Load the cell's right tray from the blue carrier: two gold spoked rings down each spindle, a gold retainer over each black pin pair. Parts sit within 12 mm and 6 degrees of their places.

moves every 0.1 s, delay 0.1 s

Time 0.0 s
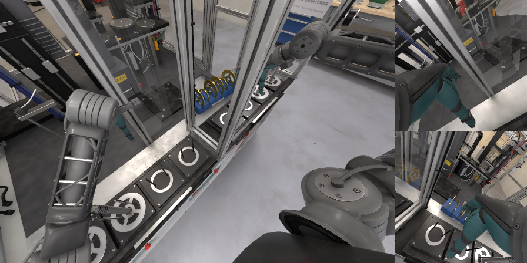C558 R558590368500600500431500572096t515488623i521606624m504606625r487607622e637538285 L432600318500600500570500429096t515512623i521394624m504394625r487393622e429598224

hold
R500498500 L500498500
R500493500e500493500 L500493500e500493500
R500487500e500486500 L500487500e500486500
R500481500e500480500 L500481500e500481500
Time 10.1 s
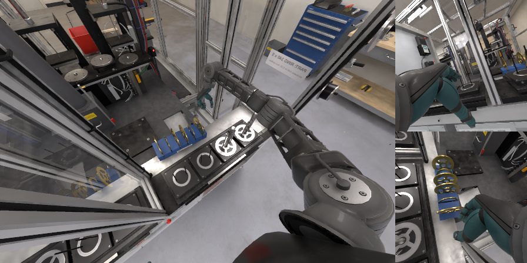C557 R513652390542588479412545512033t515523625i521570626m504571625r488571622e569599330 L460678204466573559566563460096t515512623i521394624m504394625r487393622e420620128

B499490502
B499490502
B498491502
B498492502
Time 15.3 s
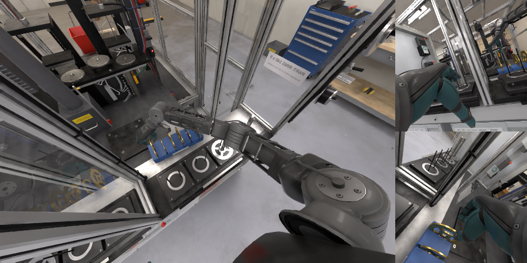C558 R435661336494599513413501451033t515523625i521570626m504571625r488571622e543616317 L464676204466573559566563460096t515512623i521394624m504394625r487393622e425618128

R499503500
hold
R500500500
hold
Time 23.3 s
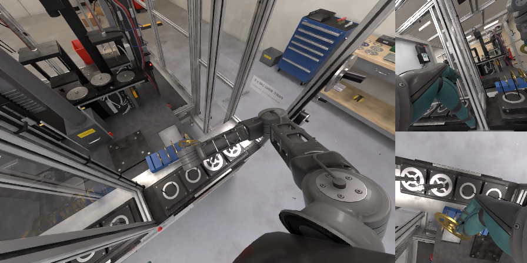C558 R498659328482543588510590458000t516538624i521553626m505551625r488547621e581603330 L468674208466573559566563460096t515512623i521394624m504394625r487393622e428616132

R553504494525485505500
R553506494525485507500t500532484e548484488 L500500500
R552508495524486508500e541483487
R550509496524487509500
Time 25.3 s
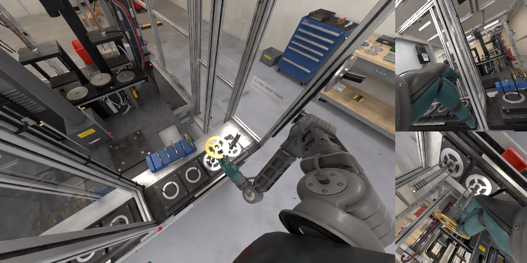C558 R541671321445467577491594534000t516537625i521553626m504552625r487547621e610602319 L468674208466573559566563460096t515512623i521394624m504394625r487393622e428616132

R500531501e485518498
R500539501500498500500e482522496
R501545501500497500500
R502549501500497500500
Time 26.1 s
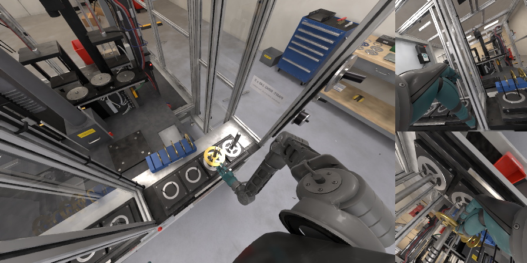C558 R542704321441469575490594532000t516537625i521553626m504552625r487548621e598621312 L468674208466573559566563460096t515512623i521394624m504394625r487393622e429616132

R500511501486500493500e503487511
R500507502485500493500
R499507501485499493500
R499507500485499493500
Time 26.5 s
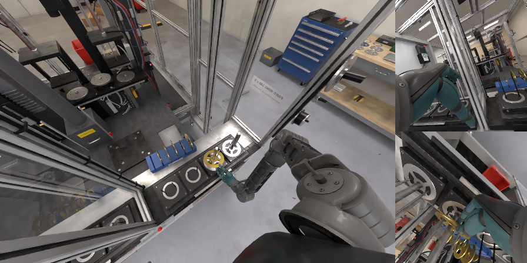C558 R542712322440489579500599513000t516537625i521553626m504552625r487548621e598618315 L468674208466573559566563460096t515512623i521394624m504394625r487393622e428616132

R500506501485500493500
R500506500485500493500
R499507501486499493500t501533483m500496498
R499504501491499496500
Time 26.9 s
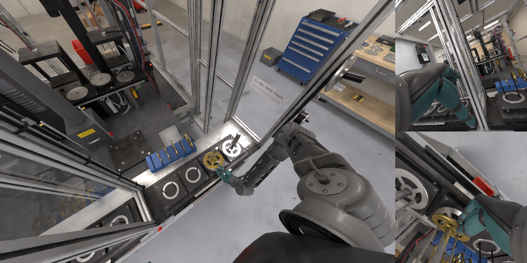C558 R542716321440514578511599490000t515538624i521553626m504552625r487548622e601611319 L468674208466573559566563460096t515512623i521394624m504394625r487393622e428616132

R500501501496500498500
Rt501531484i498477488m501493497r501495498
hold
R500500500t501525489i498481492m501495498r501496498
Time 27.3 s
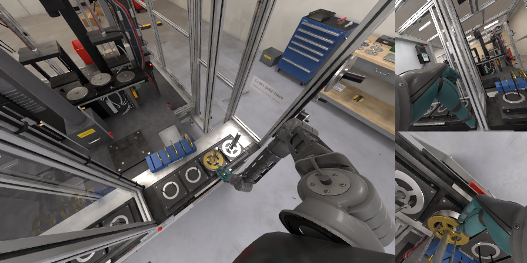C558 R542718322440524576515597481000t514539624i521553626m504553626r487549622e601608320 L468674208466573559566563460096t515512623i521394624m504394625r487393622e428616132

Rt500510497i499493498m500498499r501499500
R500500499t500499500i499501500m499501500r500501500
R501499499t499497500i499503500m499503500r500504500
R501498498t499495500i500505500m500505500r499507501
R503499497t500492500i500511500m500508499r500511500
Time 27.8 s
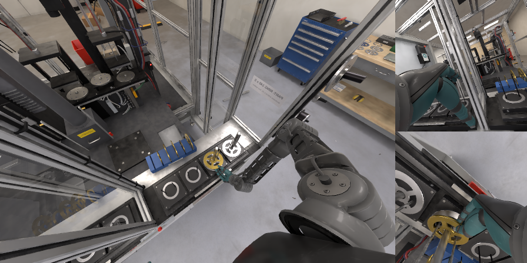C558 R542718321440524576515597481005t514537624i521557627m503556626r487551622e601609320 L468674208466573559566563460096t515512623i521394624m504394625r487393622e428616132

R504500495t500495500i499510499m501508499r501508499
R504503493t501498500i499505497m501505498r501507499
R505504492i500499498m501502498
R506502491i500495499m501499498r500502500
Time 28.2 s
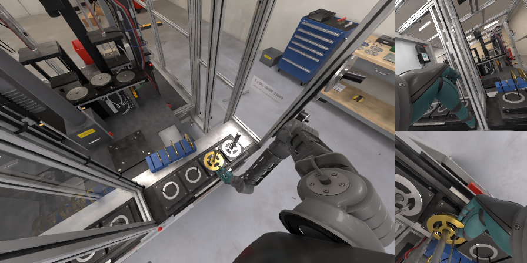C558 R543719319440524576515597481021t515531624i521568625m504566626r488561622e602609320 L468674208466573559566563460096t515512623i521394624m504394625r487393622e428616132

R508498490i500495500m500497500
R506498492m500497501
hold
hold
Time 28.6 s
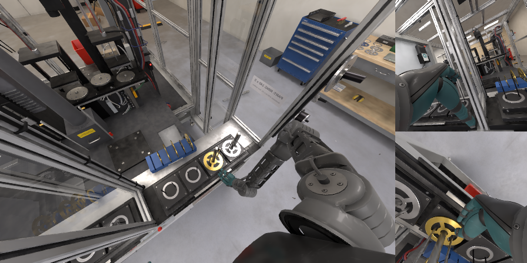C558 R546718315440524576515597481016t515532624i521562625m504563625r488562621e603610319 L468674208466573559566563460096t515512623i521394624m504394625r487393622e428616132

Rm500499500
R500499500500501500500t500494500i500506500m500505500r500506500
R497487499501507500500t500492500i500508500m500508500r500508500
R492473498502514500500e498496504
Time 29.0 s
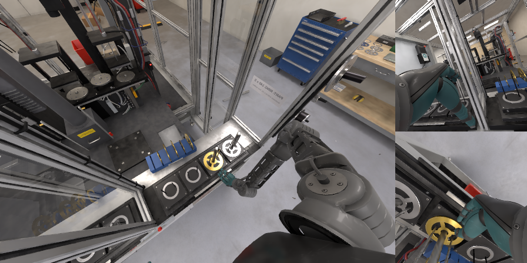C558 R546718316441524577515597481021t515529624i521565625m504565625r488565622e603610319 L468674208466573559566563460096t515512623i521394624m504394625r487393622e428616132

R482462499502522500500r500504500e492499505
R474456502501527499500t500498500e486503505
R469453504499530499500
R468451505496530498500
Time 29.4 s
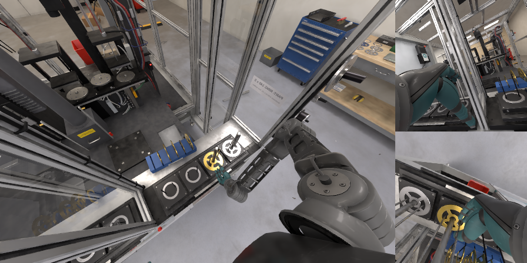C558 R539701316471523593509597479032t515524624i521570625m504570625r488571622e600609320 L468674208466573559566563460096t515512623i521394624m504394625r487393622e428616132

R466452509493530499500
R464456515490529500500
R462462522487527502500
R461469529485526504500
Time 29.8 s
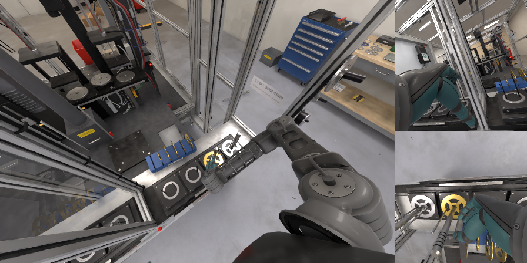C558 R525682321512535593498594465032t515523624i521570625m504570625r488571622e591610324 L468674208466573559566563460096t515512623i521394624m504394625r487393622e428616132

R462479535484525507500
R464488538483523510500
R468495540482521512500
R471500541481519514500
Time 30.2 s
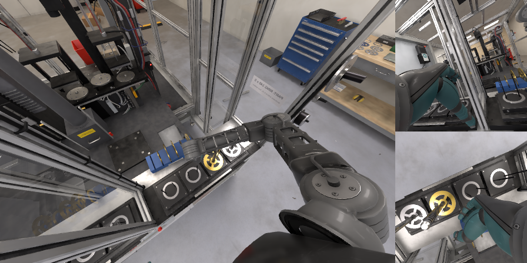C558 R510674335537559572471581449032t515523624i521570625m504570625r488571622e583607327 L468674208466573559566563460096t515512623i521394624m504394625r487393622e429616132

R473504541482518517500e496495503
R476506539483517519500
R479508538484515521500
R481513536485513523500
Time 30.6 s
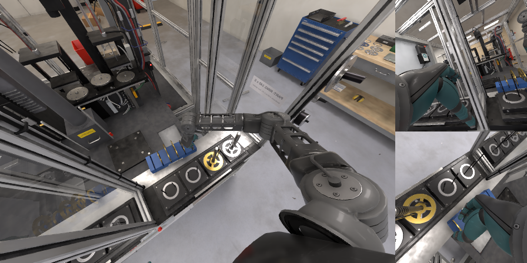C558 R499677351534584542439554442032t515523624i521570625m504570625r488571622e580606328 L468674208466573559566563460096t515512623i521394624m504394625r487393622e429616132

R485518532486511524500
R490524528487510525500
R495528523489508523500
R497529516492506520500
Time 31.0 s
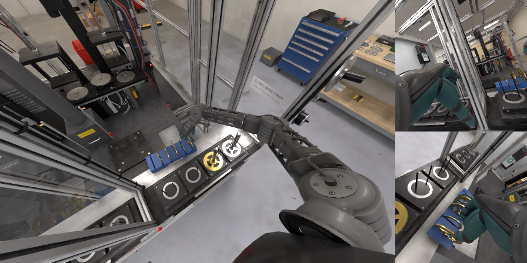C558 R492686364506598519416516447032t515523624i521570625m504570625r488571622e580610326 L468674208466573559566563460096t515512623i521394624m504394625r487393622e429616132

R498522509496504512500
R500512503
hold
hold
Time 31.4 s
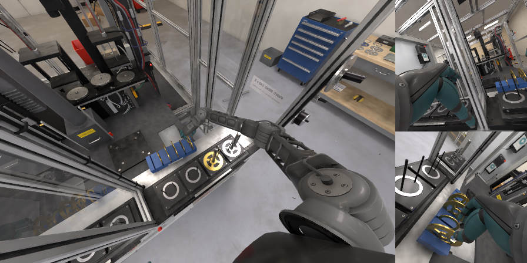C558 R490693367493599513413500451032t515523624i521570625m504570625r488571622e578616322 L468674208466573559566563460096t515512623i521394624m504394625r487393622e429616132

hold
hold
R500511502t500505500i500497500m500495500r500495500
R500522503
R499524503t500505500i500497500m500495500r500495500
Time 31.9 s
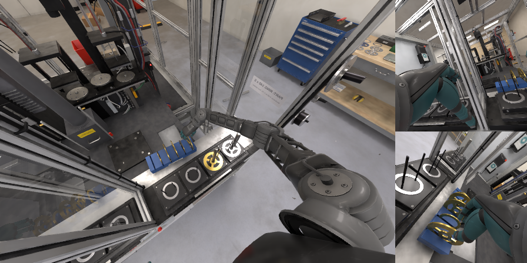C558 R491696368493599514413500451029t515525624i521569625m504568625r488569622e577616322 L468674208466573559566563460096t515512623i521394624m504394625r487393622e428616132

R498520503t500504500i500497500m500495500r500495500
R498514502t500504500i500497500m500495500r500495500
R499509501t500504500i500497500m500495500r500495500
R501505501t500504500i500497500m500495500r500495500
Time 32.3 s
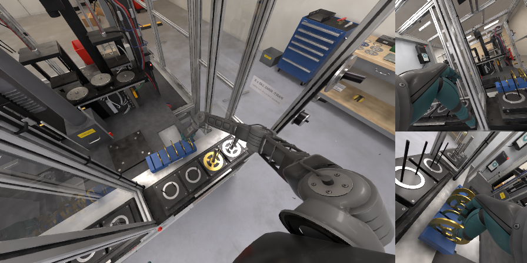C558 R490704369493599513413500451018t515531624i521565625m504562625r488562622e570619320 L468674208466573559566563460096t515512623i521394624m504394625r487393622e429616132

Rt500504500i500497500m500495500r500495500
Rt500504500i500497500m500495500r500495500
Rt500504500i500496500m500495500r500495500
R500500500t500504500m500495500r500495500
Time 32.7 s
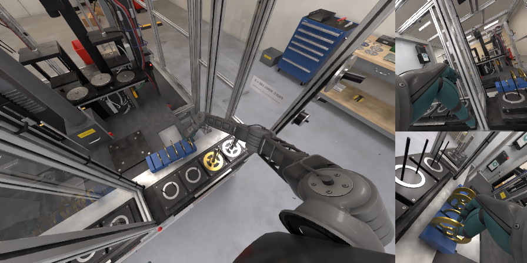C558 R490705369493599514413500451009t515535624i521561625m504556626r488556622e570620320 L468674208466573559566563460096t515512623i521394624m504394625r487393622e429616132

Rt500504500i500496500m500495500r500495500
Rt500499500i500496501m500500499
Ri500496500r500500499
Rt500500499i500495500
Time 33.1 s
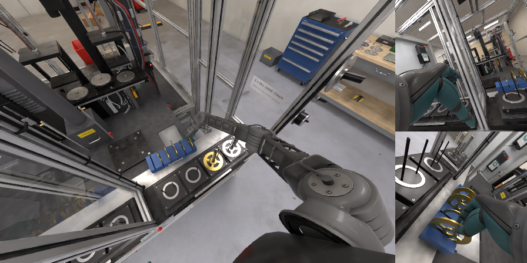C558 R490705369493599514413500451005t515535625i521557626m504554626r487552622e570620320 L468674208466573559566563460096t515512623i521394624m504394625r487393622e429616132

Rt500503499r500499500
Rt501514496i500494498m500496499r500499500
Rt503525490i499488494m500493497r501497499
R500498500t504532485i499483492m501490496r501494497
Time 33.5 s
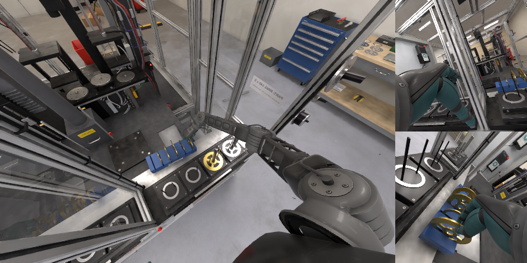C558 R490705369493599514413501451001t515537624i521553625m504554625r487553622e570620320 L468674208466573559566563460096t515512623i521394624m504394625r487393622e429616132

R500485500
R500469500500499500500i499483492r501495498
R501459501503496494500m500491495r501495498
R504456500506492486500e512475518
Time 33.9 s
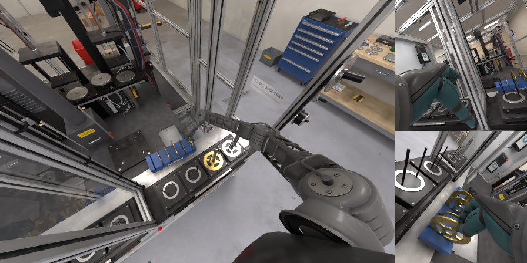C558 R490697369494599514414502449000t517538624i524552625m505553625r488552621e573618321 L468674208466573559566563460096t515512623i521394624m504394625r487393622e428616132

R512460497509489481500t501531485i493486493e509473518
R521466496512487478500e509475514
R527472493514486478500e511479511
R530476493515486478500t501529486i500482491e514480509
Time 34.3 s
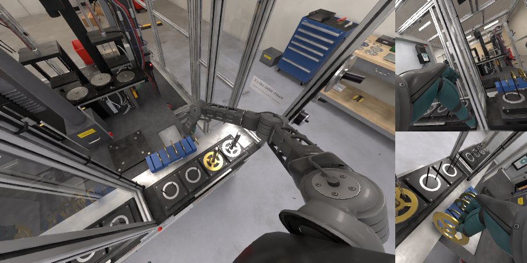C558 R498681368518594530429534438000t517540624i517555625m504551624r488548620e578608328 L468674208466573559566563460096t515512623i521394624m504394625r487393622e428616132

R535479493517486479500e516483506
R537481493518486480500t500528486i501480490
R539483491519486481500t498530485i495483492
R540483492521485483500
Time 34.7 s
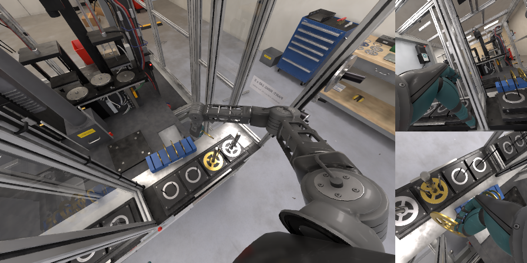C558 R514672365535574557457567439000t518538624i524553624m505552624r488549620e586600330 L468674208466573559566563460096t515512623i521394624m504394625r487393622e428616132

R542483491522486484500
R545485490523486485500
R546486489524486486500
R547486489525487487500
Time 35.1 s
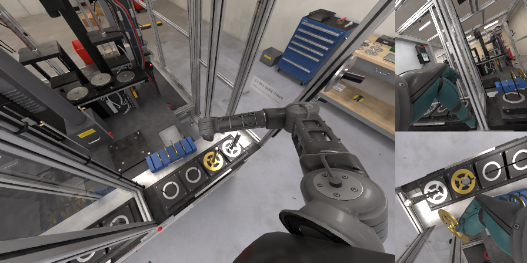C558 R532664362532542585487591460000t516539624i516554625m504552624r488548620e599594329 L468674208466573559566563460096t515512623i521394624m504394625r487393622e429616132

R548489485525487489500
R550493481526487491500
R551502477527487492500
R549510475526487494500t500529485i503481491
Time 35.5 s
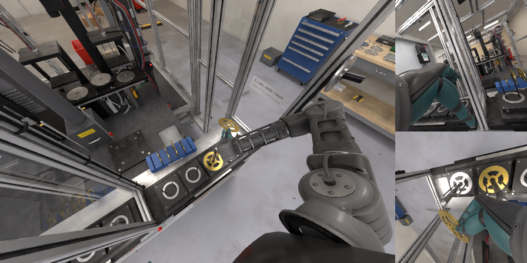C558 R553659355518504598506600495000t516539624i516554625m504552624r488548620e613587324 L468674208466573559566563460096t515512623i521394624m504394625r487393622e428616132

R540517476522489496500
R531518482518492497500
R517513489511495498500t499530485i499483492
R507505495i498485493
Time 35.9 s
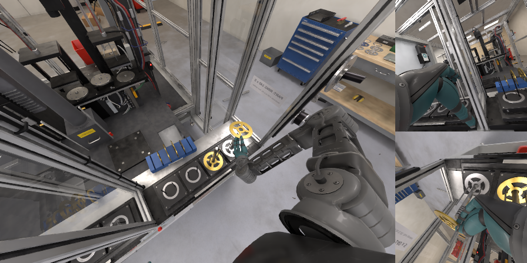C558 R568665346502475597510596525000t516538624i522553625m505553625r488548620e618590319 L468674208466573559566563460096t515512623i521394624m504394625r487393622e428616132

R502501500
hold
hold
Rt498530485i500483492
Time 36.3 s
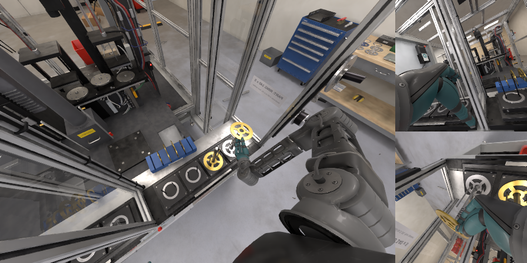C558 R569666345501474596510596526000t516538624i519554625m504553625r488548620e618591318 L468674208466573559566563460096t515512623i521394624m504394625r487393622e429616132

hold
hold
R498503500504500498500
R495508499506500495500i503482492
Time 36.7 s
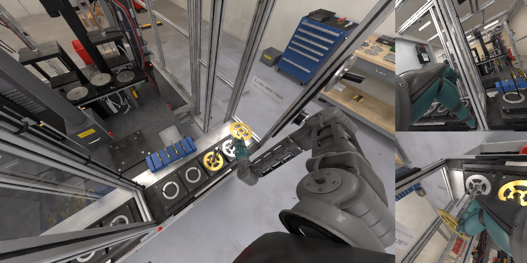C558 R569666345501473596511596526000t515539624i517554624m504553625r488548620e618591318 L468674208466573559566563460096t515512623i521394624m504394625r487393622e429616132

R494510498507500494500
R495510498507500495500e485519502
R497513499e487516501
R498517500502500499500
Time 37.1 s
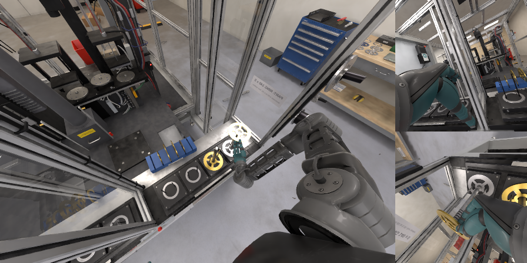C558 R567670344499465594518592535000t515538624i518554625m504553625r488548620e613599319 L468674208466573559566563460096t515512623i521394624m504394625r487393622e429616132

R501525500501499499500
R503533499500497500500
R504542499500495500500
R505548500500493500500
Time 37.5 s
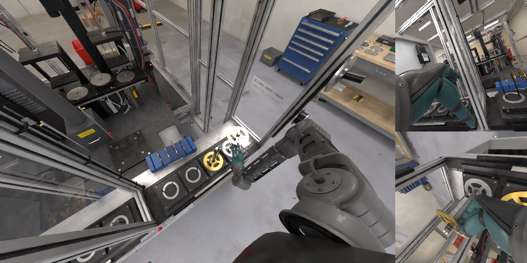C558 R567682344496464593517592536001t515538624i518554625m504554625r488548620e609606317 L468674208466573559566563460096t515512623i521394624m504394625r487393622e429616132

R504550501500493500500
R504549500499494500500
R503539499495496500500
R501528500490498501500
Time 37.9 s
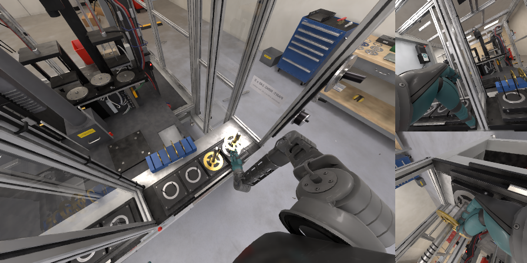C558 R569704344487465593514592536000t514538624i518554625m504553625r488549620e603618312 L468674208466573559566563460096t515512623i521394624m504394625r487393622e429616132

R501516501486500502500e502492507
R500508501484500502500
R500504502483500502500
R500504501482500501500
